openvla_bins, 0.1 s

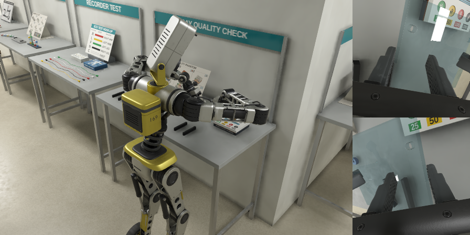R 237 -15 1779, -22 52 82, 61 73 -30, 45. L 142 -63 1863, 46 86 24, 62 -12 -77, 46. Base. Camera 984, 0 -87 -49

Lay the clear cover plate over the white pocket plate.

146 128 131 128 128 128 103 145 128 130 128 128 128 103 128 128 128
